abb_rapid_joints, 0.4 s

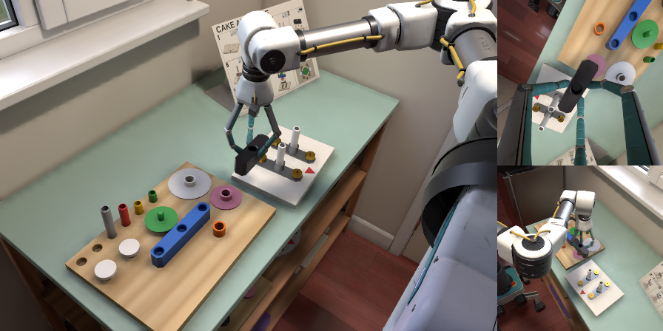R joints 91 70 -101 118 85 -81 45, 490 -362 175, 0 0 -100, 100 6 0, 35, tips 0 -29 199, 18 11 198, -18 12 198. Torso joints 426. Base. Camera 86 277 830, 39 -62 -69, -81 -58 7
MoveAbsJ [90.7,70.4,-100.8,118.3,84.9,-80.7,44.6], vmax, fine, tool0;
g_MoveTo 35.2;
Set_thumb [0.0,-29.4,198.9];
Set_index [18.2,11.1,198.0];
Set_middle [-17.8,11.5,198.2];
Set_torso [426.0];
Set_base [0.0,0.0,0.0];

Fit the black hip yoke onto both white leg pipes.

MoveAbsJ [92.5,76.0,-101.0,106.0,87.7,-81.4,26.1], vmax, fine, tool0;
g_MoveTo 19.9;
Set_thumb [0.0,-15.2,195.9];
Set_index [16.7,1.6,196.1];
Set_middle [-15.3,1.8,196.2];
Set_torso [426.9];
